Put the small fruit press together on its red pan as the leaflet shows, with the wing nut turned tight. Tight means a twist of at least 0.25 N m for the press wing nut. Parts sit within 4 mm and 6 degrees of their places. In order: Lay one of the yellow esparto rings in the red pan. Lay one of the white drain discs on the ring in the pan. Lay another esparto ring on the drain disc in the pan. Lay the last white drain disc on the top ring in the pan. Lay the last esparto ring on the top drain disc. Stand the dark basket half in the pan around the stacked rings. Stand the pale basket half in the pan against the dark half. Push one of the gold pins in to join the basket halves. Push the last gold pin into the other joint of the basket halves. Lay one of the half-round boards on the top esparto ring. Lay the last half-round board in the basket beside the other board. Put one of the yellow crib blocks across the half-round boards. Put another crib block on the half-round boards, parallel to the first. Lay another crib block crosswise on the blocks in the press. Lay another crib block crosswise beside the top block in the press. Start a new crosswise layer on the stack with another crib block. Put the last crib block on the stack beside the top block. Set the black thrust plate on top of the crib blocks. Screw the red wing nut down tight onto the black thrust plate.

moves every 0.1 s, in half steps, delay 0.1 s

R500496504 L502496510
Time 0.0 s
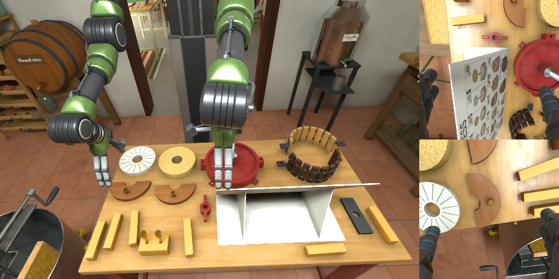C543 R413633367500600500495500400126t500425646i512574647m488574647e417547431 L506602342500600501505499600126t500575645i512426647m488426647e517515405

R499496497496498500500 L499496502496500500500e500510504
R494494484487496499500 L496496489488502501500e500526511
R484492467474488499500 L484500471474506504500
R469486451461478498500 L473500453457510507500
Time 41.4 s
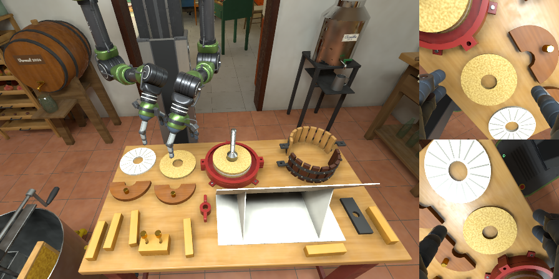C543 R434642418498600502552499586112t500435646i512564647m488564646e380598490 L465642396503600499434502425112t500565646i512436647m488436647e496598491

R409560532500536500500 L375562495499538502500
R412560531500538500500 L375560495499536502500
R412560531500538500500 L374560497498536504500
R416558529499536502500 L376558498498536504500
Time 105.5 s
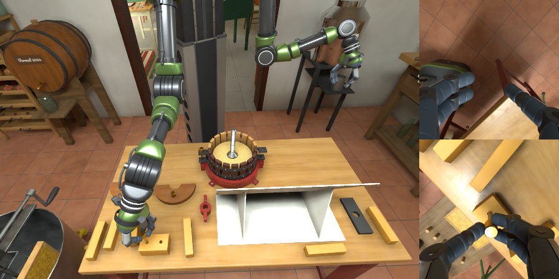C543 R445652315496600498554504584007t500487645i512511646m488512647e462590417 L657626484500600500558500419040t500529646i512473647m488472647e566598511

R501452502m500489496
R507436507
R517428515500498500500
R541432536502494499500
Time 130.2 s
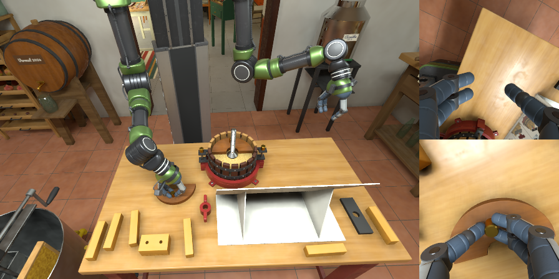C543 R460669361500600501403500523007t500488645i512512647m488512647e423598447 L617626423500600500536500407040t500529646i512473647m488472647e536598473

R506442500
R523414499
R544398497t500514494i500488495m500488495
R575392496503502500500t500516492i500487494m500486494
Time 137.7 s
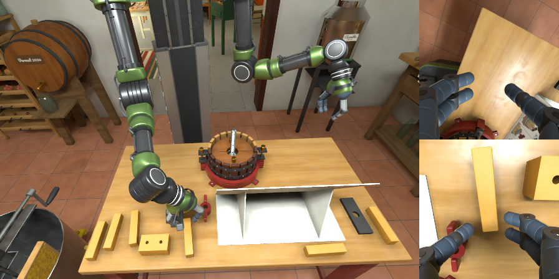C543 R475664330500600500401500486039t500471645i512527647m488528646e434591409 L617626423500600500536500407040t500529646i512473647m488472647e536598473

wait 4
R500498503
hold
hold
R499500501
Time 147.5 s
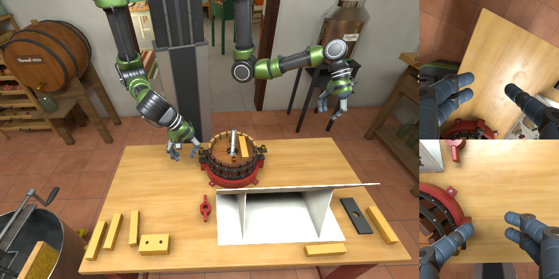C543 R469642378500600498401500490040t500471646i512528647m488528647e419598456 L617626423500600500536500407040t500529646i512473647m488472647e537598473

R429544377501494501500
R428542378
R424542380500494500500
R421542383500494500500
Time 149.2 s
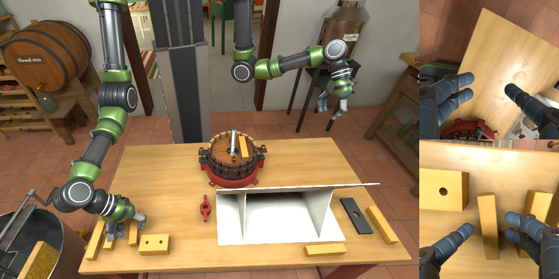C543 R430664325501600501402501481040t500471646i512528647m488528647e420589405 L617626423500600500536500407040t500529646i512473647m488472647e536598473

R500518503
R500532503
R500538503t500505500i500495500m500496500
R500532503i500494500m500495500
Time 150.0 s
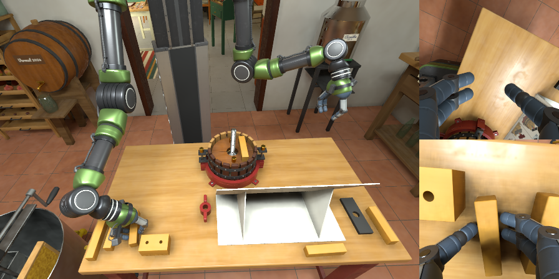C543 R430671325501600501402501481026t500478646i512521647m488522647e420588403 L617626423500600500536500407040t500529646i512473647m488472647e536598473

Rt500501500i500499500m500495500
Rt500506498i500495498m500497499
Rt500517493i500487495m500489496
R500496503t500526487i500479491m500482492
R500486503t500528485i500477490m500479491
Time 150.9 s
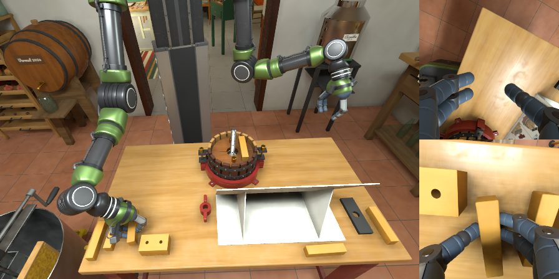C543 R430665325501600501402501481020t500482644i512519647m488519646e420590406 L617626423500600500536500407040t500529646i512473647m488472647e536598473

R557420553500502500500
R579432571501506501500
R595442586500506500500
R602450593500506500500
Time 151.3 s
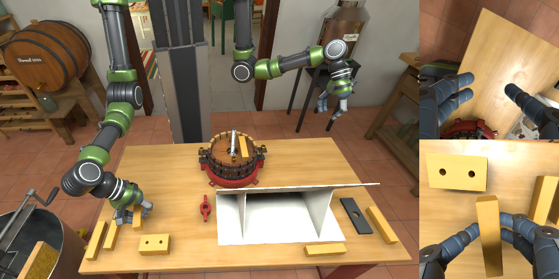C543 R441652334500600501401500483020t500482644i512519647m488519646e424595420 L617626423500600500536500407040t500529646i512473647m488472647e536598473

R605454595501506499500
R605454595501508499500
R607454594501508499500
R605454595501506499500
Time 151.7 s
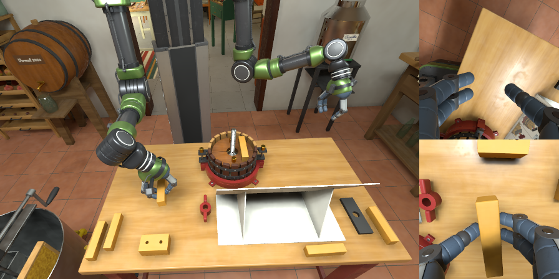C543 R460643351500600500401500487020t500482644i512519647m488519646e426598434 L617626423500600500536500407040t500529646i512473647m488472647e536598473

R605456595501506499500
R605456595501506499500
R607462597500508500500
R608468595500508497500
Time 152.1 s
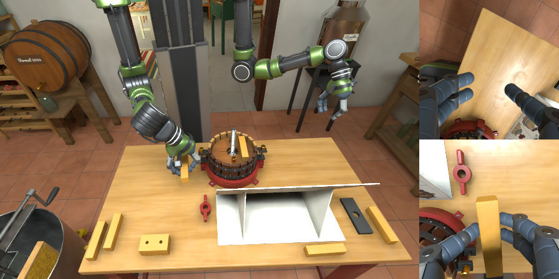C543 R479635368499600500400499491020t500482644i512519647m488519646e425598443 L617626423500600500536500407040t500529646i512473647m488472647e536598473

R608480598500508497500
R607490594500506497500
R595508586501506499500
R580520572
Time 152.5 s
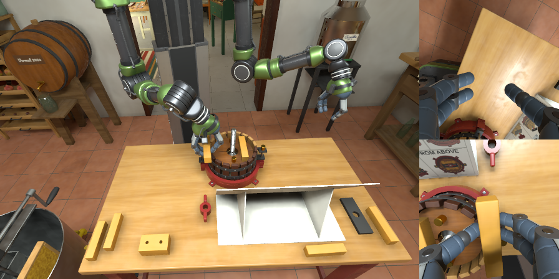C543 R499632385499600500400499496020t500482644i512519647m488519646e424598445 L617626423500600500536500407040t500529646i512473647m488472647e536598473

R554526550501504499500
R531524529
R512516514
hold
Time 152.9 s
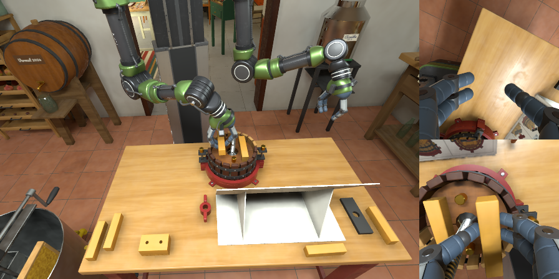C543 R508636393499600500400499498020t500482644i512519647m488519646e424598445 L617626423500600500536500407040t500529646i512473647m488472647e536598473

R499502501
hold
Rt500524489m500477490
hold
hold
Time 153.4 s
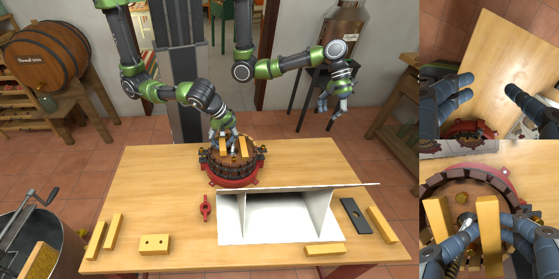C543 R509637394500600501400500498020t500482644i512519647m488519646e424598445 L617626423500600500536500407040t500529646i512473647m488472647e536598473

R499500501499500501500
R499502501499500504500
R500508500500500508500
R500512500
R500522500500500506500
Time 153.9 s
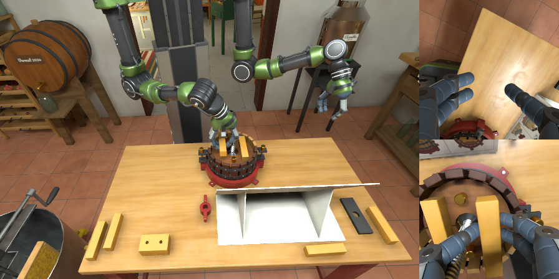C543 R509639393496600500400496498020t500482644i512519647m488519646e425598444 L617626423500600500536500407040t500529646i512473647m488472647e536598473

R499530501
R499536501
R497534503
R497526503
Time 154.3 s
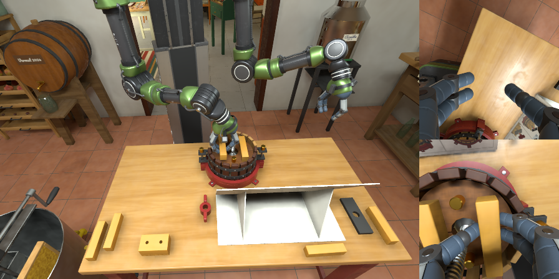C543 R509645393495600500400495498020t500482644i512519647m488519646e425598444 L617626423500600500536500407040t500529646i512473647m488472647e536598473

R499514501
R497506500
hold
hold
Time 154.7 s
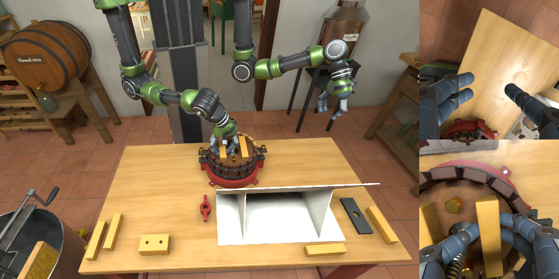C543 R509647393495600500400495498020t500482644i512519647m488519646e425598444 L617626423500600500536500407040t500529646i512473647m488472647e536598473

hold
R499500501t500518493i500481493m500482493
Rt500506498i500493498m500494498
Rt500499500i500501500m500501500
Rt500498500i500502500m500502500
Rt500498500i500503500m500503500
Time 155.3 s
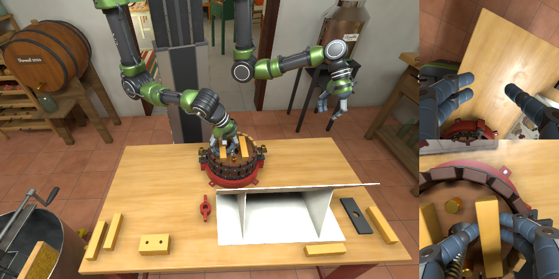C543 R509647393495600500400495498023t500480645i512520647m488520647e425598444 L617626423500600500536500407040t500529646i512473647m488472647e536598473

Rt500497500i500503500m500503500
hold
Ri500503500
R499498501t500499501i500502500m500501500
R499488501t500498501
R494476500
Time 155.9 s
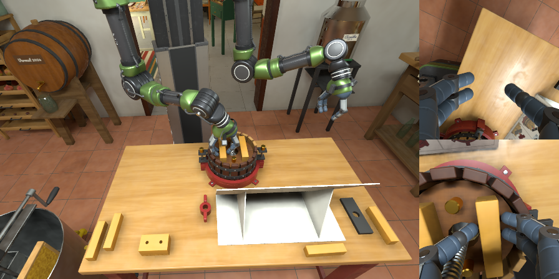C543 R509647393495600500400495498031t500476645i512525647m488524647e425598444 L617626423500600500536500407040t500529646i512473647m488472647e536598473

R480462492i500500499
R460454479500500497500
R428458460500500494500
R400472446501500493500
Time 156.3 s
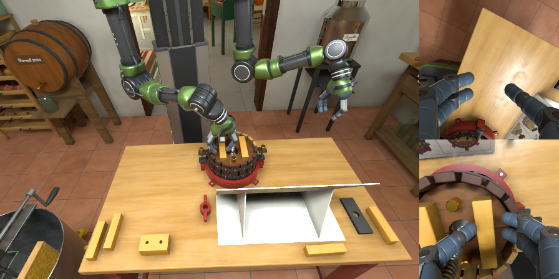C543 R505640391496600500400496498032t500475646i512524646m488524647e423598445 L617626423500600500536500407040t500529646i512473647m488472647e536598473

R379496434500500492500
R371514427501500490500
R367526425500500492500
R367532425500500492500
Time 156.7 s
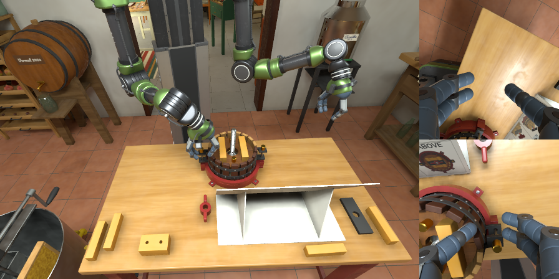C543 R484639379502600501400502498032t500475646i512525646m488524647e420598451 L617626423500600500536500407040t500529646i512473647m488472647e536598473

R367534425500500492500
R369536424500500492500
R369536424500500492500
R367536425500500492500
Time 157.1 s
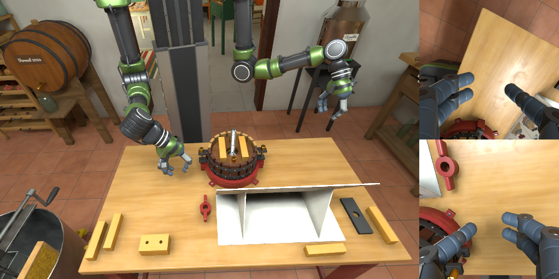C543 R461646365509600501400509498032t500475646i512525646m488524647e423598448 L617626423500600500536500407040t500529646i512473647m488472647e536598473

R366534424500500492500
R366534424500500492500
R367536423498500493500
R367536423498500493500
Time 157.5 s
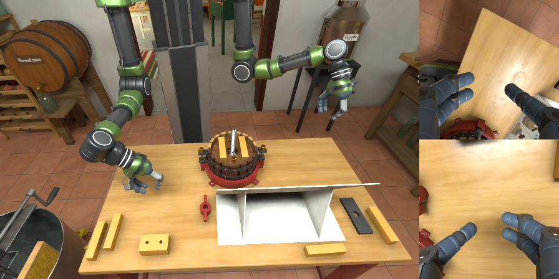C543 R438652352515599501401515498032t500475646i512525646m488524647e422598434 L617626423500600500536500407040t500529646i512473647m488472647e536598473

R366536424500500492500
R367534425500500492500
R374530429501500493500
R387528436500500494500
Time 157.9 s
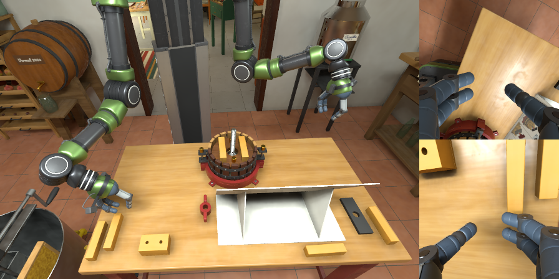C543 R414659338522598501402522498032t500475646i512525646m488524647e412593415 L617626423500600500536500407040t500529646i512473647m488472647e536598473

R412520451498500496500
R439514468
R468504484500500500500
hold
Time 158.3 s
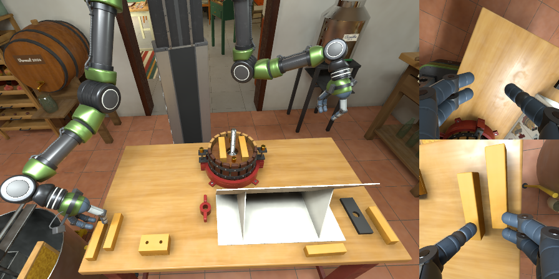C543 R399662329525597501403525498032t500475646i512525646m488524647e403586402 L617626423500600500536500407040t500529646i512473647m488472647e536598473

hold
hold
hold
hold
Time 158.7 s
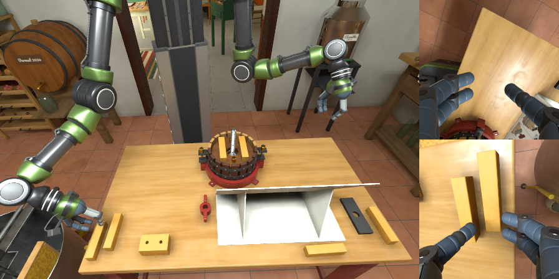C543 R399662329524597501403524498032t500475646i512525646m488524647e403585402 L617626423500600500536500407040t500529646i512473647m488472647e536598473

R500512503
R500526503
R500542503
R501550501t500505500i500497500m500495500
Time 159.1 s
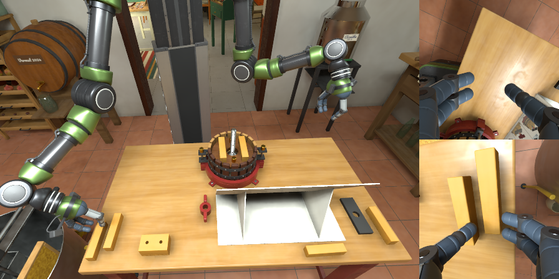C543 R399666329525597502403525498032t500475646i512525646m488524647e402584400 L617626423500600500536500407040t500529646i512473647m488472647e536598473

R501544501i500496500
R500530503t500506500m500495500
R500514503t500500499i500496501m500499500
Rt500500499i500496500
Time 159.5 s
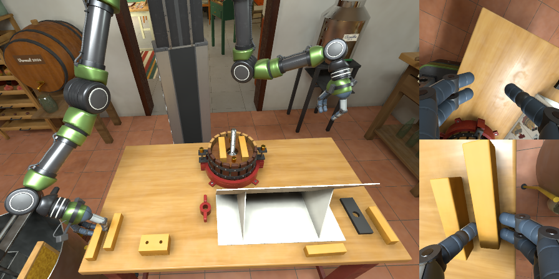C543 R399673329524597502403524498025t500479646i512521647m488521647e400581396 L617626423500600500536500407040t500529646i512473647m488472647e536598473

R500500503i500495500
Rt500512496i500494497m500491497
Rt500523491i500486495m500483494
Rt500530486i500480491m500477491
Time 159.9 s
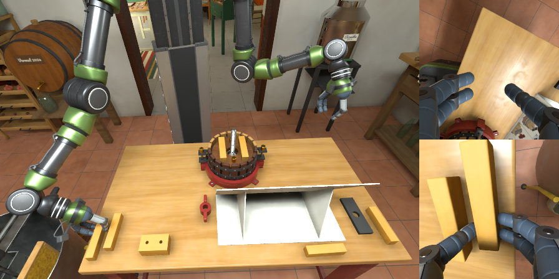C543 R399673329524597502403524498022t500481644i512519646m488520647e400581396 L617626423500600500536500407040t500529646i512473647m488472647e536598473

R500494503t500527487i500479491
R500486503t500525488m500477490
R501466501499498499500i500478491m500476490
R504448501497496500500
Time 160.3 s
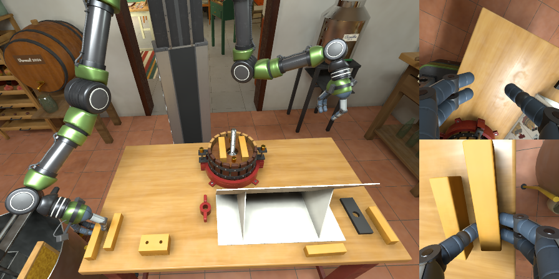C543 R399671329524597502403525498020t500482644i512519646m488520647e401583398 L617626423500600500536500407040t500529646i512473647m488472647e536598473

R514432508489486503500
R528428517479474508500
R543436527468460514500
R555450532457452520500
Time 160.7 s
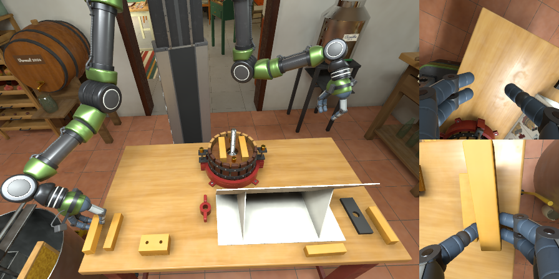C543 R403659331520598494404519482020t500482644i512519646m488520647e408590409 L617626423500600500536500407040t500529646i512473647m488472647e536598473

R562462533451446526500
R563468535447444530500
R565468536449440529500
R568468539454436529500
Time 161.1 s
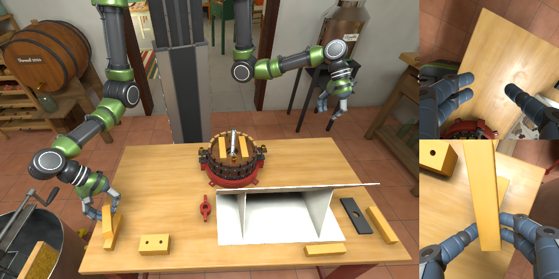C543 R414653336510594468415492448020t500482644i512519646m488520647e418597427 L617626423500600500536500407040t500529646i512473647m488472647e536598473

R571466539461432527500
R574466538464428527500
R576464538467428527500t500524490
R578464540467428527500
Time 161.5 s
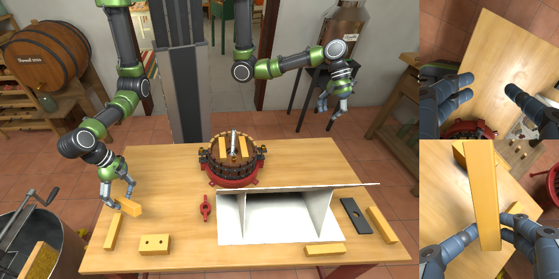C543 R427647342512587451448464423020t500482644i512519646m488520647e423598441 L617626423500600500536500407040t500529646i512473647m488472647e536598473

R576462541467428529500
R576462541467428529500
R576462541467428532500
R578462540469430534500
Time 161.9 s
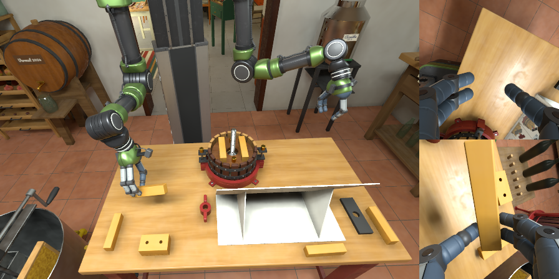C543 R441640349521579442493442419020t500482644i512519646m488520647e423598453 L617626423500600500536500407040t500529646i512473647m488472647e536598473

R579460541470430535500
R581460540473430538500
R581460540475430539500
R581460540477430542500
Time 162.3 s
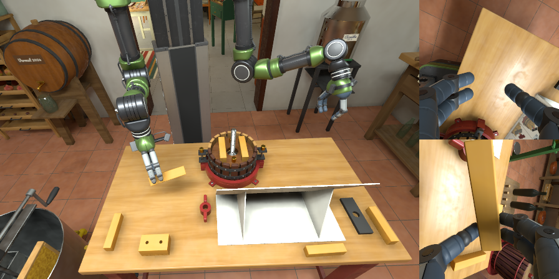C543 R456633356529574439541433438020t500482644i512519646m488520647e419597458 L617626423500600500536500407040t500529646i512473647m488472647e536598473

R581460540480430545500
R581458540483432544500t500523490i500477490
R582458538485432546500
R581460540487432546500
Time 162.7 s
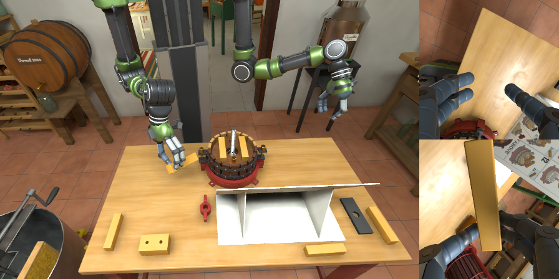C543 R471626363533576444578445471020t500482644i512519646m488520647e416598455 L617626423500600500536500407040t500529646i512473647m488472647e536598473

R579460538489432547500
R578460537490432548500
R578460537490432548500
R578460537493430548500
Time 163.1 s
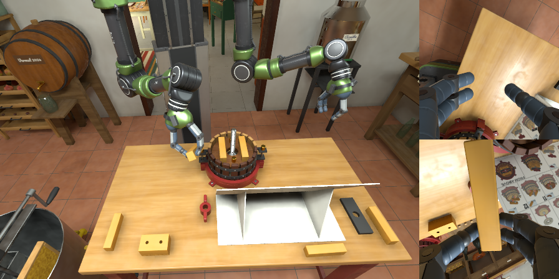C543 R485619370530583453595472512020t500482644i512519646m488520647e421598447 L617626423500600500536500407040t500529646i512473647m488472647e536598473

R576462535496430548500
R575462534499432548500
R575462534503432549500
R573462533506432549500
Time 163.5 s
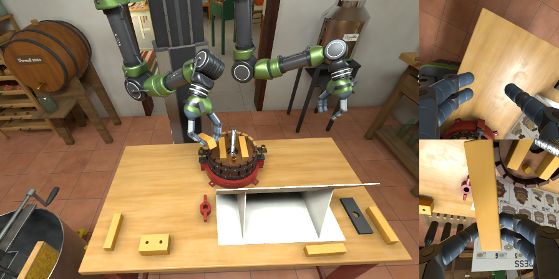C543 R499612376522590463586500552020t500482644i512519646m488520647e432598441 L617626423500600500536500407040t500529646i512473647m488472647e536598473

R572462534507430548500
R572464534509430546500
R573468536506426541500
R573476536504426537500
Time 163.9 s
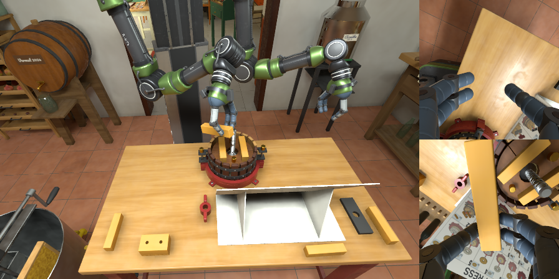C543 R513606382508596474553518583020t500482644i512519646m488520647e445596437 L617626423500600500536500407040t500529646i512473647m488472647e536598473

R566492534502432530500
R556510528501440523500
R540530521501454514500
R529542516499468507500
